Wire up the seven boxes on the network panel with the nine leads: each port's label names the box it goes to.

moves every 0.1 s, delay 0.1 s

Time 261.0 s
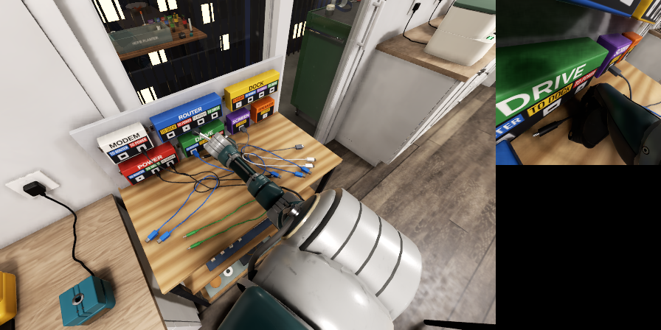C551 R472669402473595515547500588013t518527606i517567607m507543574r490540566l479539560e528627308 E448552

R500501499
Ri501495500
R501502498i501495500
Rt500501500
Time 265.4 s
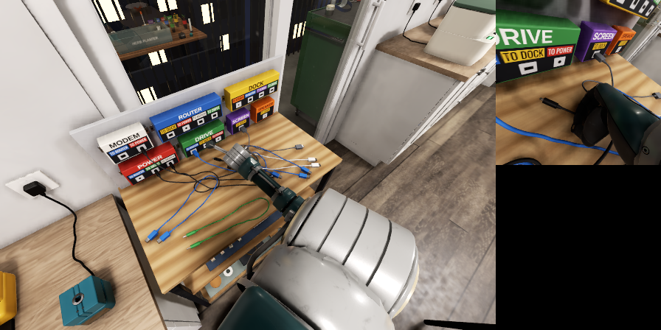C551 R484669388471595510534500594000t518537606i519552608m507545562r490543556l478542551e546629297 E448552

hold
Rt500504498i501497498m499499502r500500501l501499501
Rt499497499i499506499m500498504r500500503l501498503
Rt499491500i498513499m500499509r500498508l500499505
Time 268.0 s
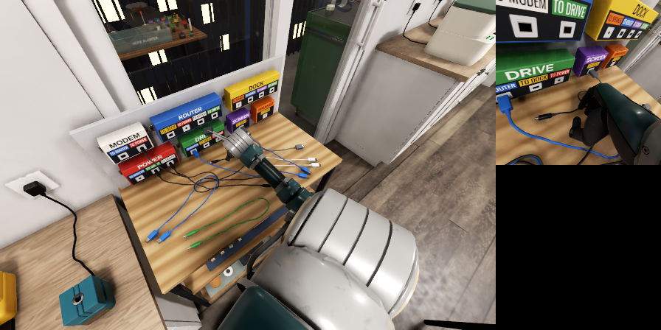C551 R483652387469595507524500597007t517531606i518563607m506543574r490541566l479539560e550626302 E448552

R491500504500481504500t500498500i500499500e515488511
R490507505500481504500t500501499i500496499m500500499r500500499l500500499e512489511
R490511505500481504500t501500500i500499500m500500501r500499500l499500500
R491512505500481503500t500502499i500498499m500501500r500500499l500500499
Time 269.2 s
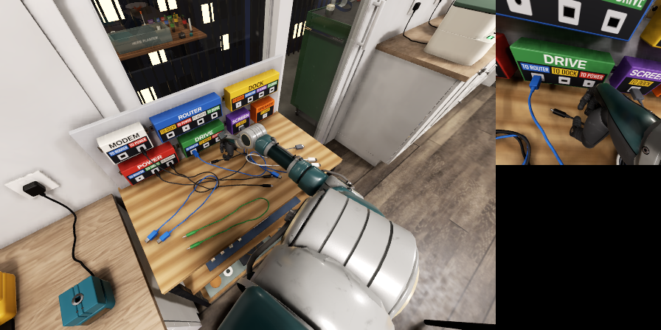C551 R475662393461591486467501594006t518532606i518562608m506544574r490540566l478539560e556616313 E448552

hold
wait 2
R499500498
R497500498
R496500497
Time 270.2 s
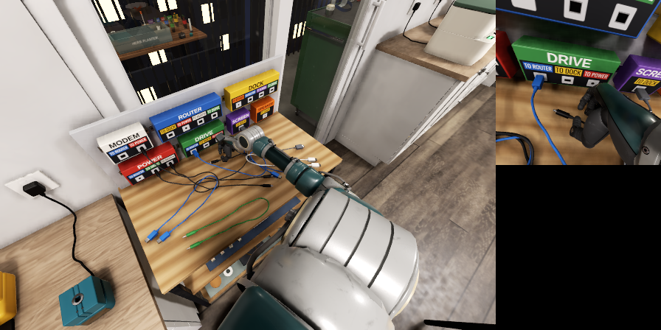C551 R473664392461591486467501594006t518532606i518562608m506544574r490540566l478539560e554617312 E448552

R496502497
R496502498
R497503498
R498503498
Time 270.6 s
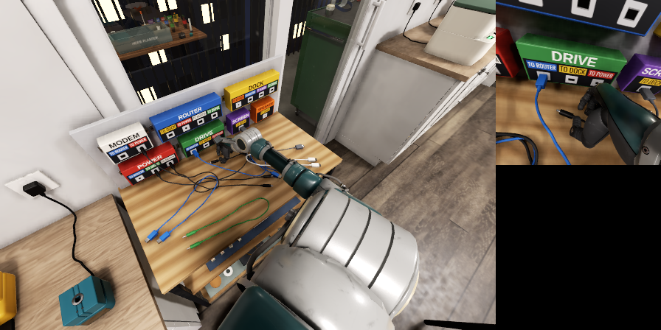C551 R471665391461591486467500594006t518532606i518562608m506544574r490540566l478539560e553618312 E448552

R498503498501500499500
R498504498
R499505498500500500500
R500504498
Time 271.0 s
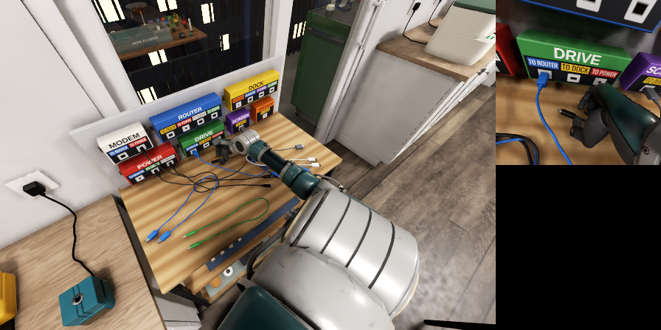C551 R470667391462591487467500594006t518532606i518562608m506544574r490540566l478539560e551619312 E448552

R500503498
R500503498
R500503499
R500502499
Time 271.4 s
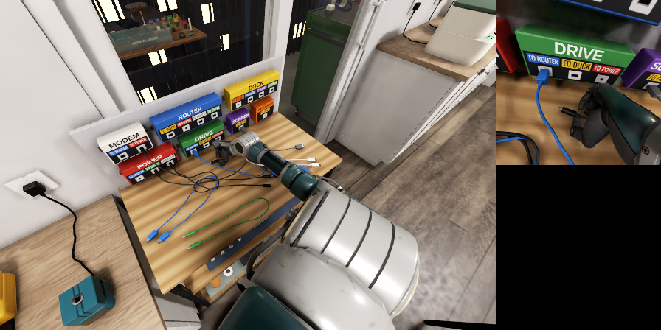C551 R470669391462591487467500594006t518532606i518562608m506544574r490540566l478539560e551619311 E448552

R501503499
R500499499
hold
hold
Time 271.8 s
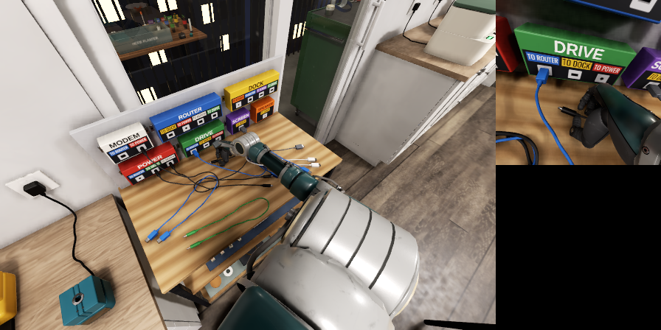C551 R470669391462591487467500594006t518532606i518562608m506544574r490540566l478539560e551619312 E448552

Ri499501500
hold
hold
hold
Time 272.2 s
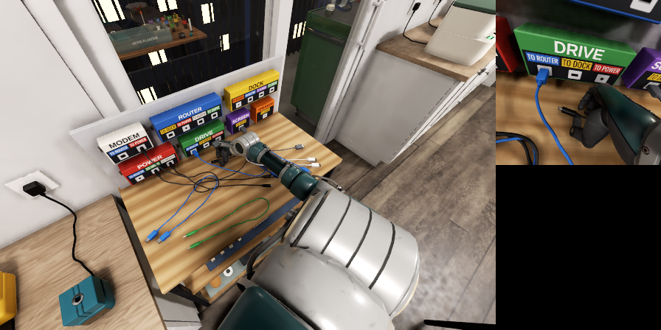C551 R470669391462591487467500594006t518532606i518562608m506544574r490540566l478539560e551619312 E448552

Rt500505500i501495500
R501500498
R501501498
Ri500495500
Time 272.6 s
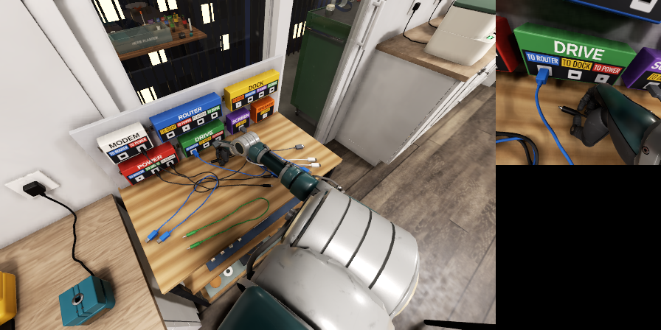C551 R470669391462591487467500594000t518536606i519558608m506544574r490540566l478539560e551619311 E448552

R500501499
Rt500497500i500499500
R500502498t500504497i501496497m500500498r500500498l501500498
Rt501510494i502491494m500500497r500500497l501500497
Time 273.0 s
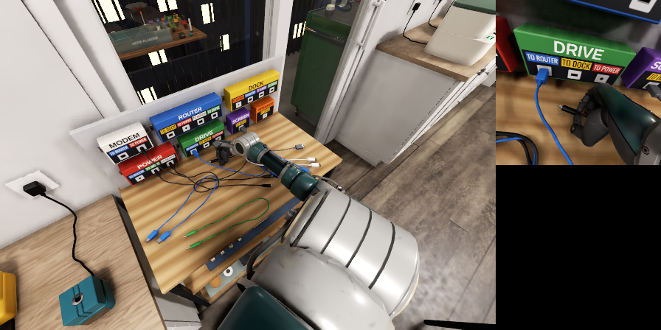C551 R470669391461591487467500594000t518535606i519556608m506543574r490540566l478539560e551619312 E448552

R500501498t501514492i502488492m500500497
Rm500500497r500500497l501500497
Rt501513493i502488493m500500497r500500497
Rm500500497l500500497
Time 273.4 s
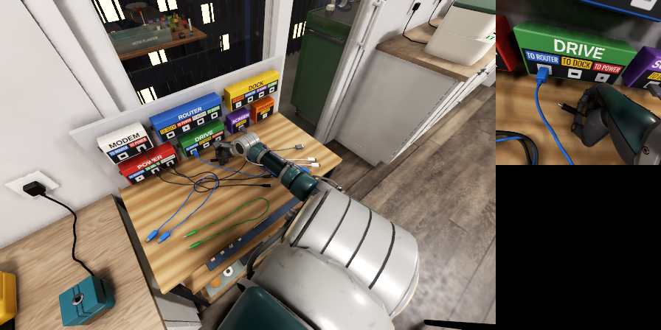C551 R470670391462591487467500594000t518538604i521553606m506544570r491540562l479539556e551620312 E448552

R500501499m500500497r499500497
Rt502513493i503488493m500500497l500500498
Rm500500497r500501497l500501498
hold
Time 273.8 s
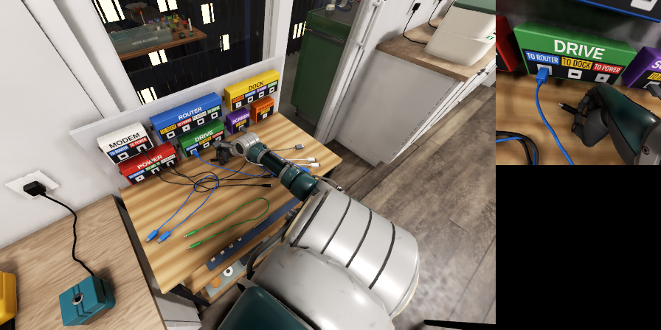C551 R470669392462591487467500594000t518538605i519553606m506544566r490540559l479539553e551620312 E448552

Ri503488493m500501497r500501498l500501499
hold
hold
R501491497500501500500r500501499l500501499
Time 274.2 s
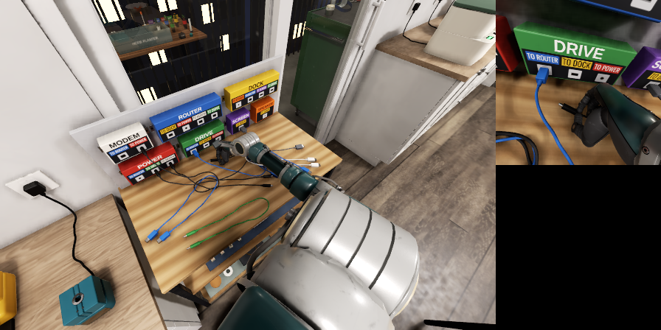C551 R470669392462591487467500594000t518538605i519553606m506545563r490541557l478540552e551620312 E448552

R502482496500502500500
R503478495500507500500t502513493i503489493l500501499
R504480494500513500500t501508496i501492496m500501499r499501499
R505483493501517500500t501506497i501494497
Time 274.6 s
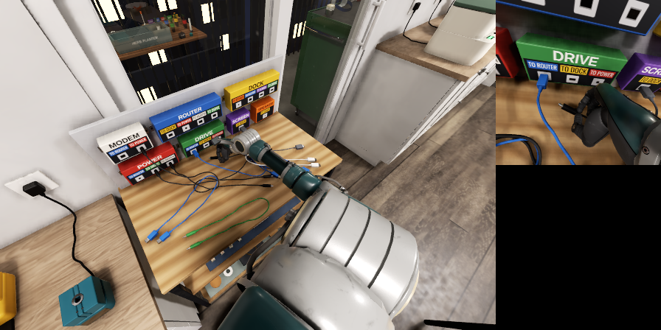C551 R471664390461591488472500596000t517538605i519553607m506545563r490542556l478541551e553619310 E448552

R506485494501518499500t501507497i501493497
R507487494500518499500
R508488493500518500500t502509495i502491495
R509489492500519500500t502512494i502490494
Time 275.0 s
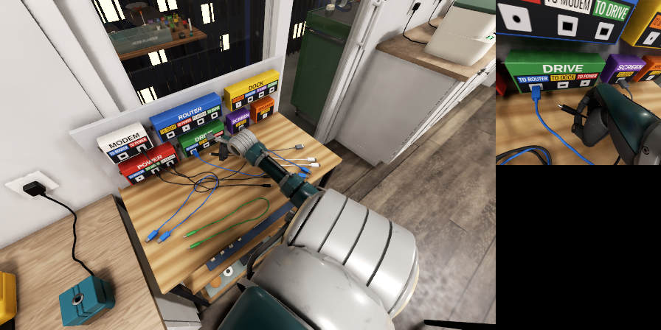C551 R474657388460591501502500600000t517537606i519553608m506546562r490543556l478542551e550626302 E448552

R509489492500519499500t502513493i502489493m500500501
R510490493500518499500t502515492i503487492
R511492494500518500500t502516490i502486490
R513495494500518500500t502514492i502487492
